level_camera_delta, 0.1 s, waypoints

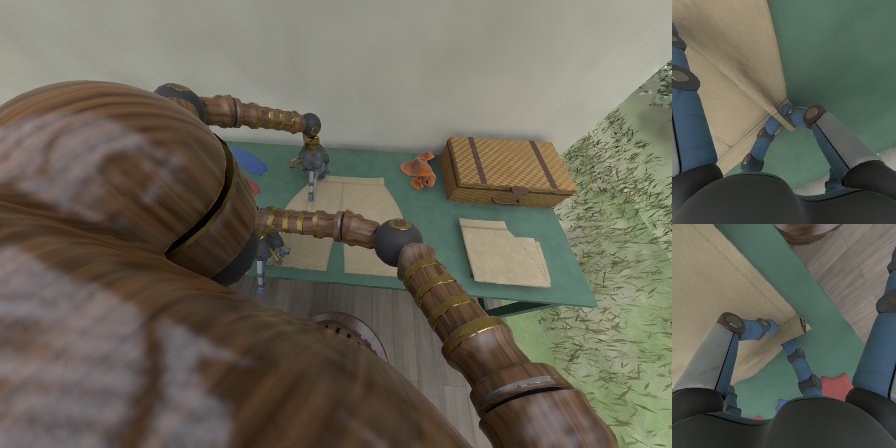R -248 824 332, 0 100 0, -100 0 9, 14, tips 0 -27 178, 146 0 157, 0 7 178, -146 0 157. L -97 822 730, -1 100 0, -100 -1 9, 6, tips 0 7 180, 146 0 158, 1 -18 179, -145 0 158. Base. Head 37 60. Camera 1643, 0 87 49, 100 0 0

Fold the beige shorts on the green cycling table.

R501504500500500501497t500498501i500500500m500495502r500500500 L502504500500499499494t500480485i493500506m499532480r507500506 B500499500
